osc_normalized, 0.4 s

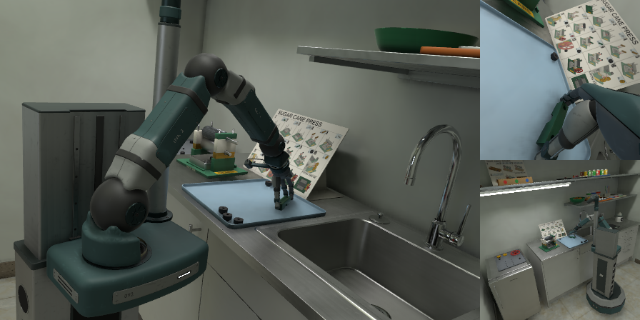R 9 628 931, 20 7 -98, -35 94 0, 96, tips 15 -12 123, 21 106 124, 4 106 125. Base. Camera 734 -394 1371, -66 71 -25, 71 69 12

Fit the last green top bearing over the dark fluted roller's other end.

[0.000, 0.000, 0.000, 0.000, 0.000, 0.000, -0.56, 0.001, 0.102, 0.012, -0.001, -0.089, 0.012, 0.001, -0.063, 0.001, 0.000, 0.000, 0.000]
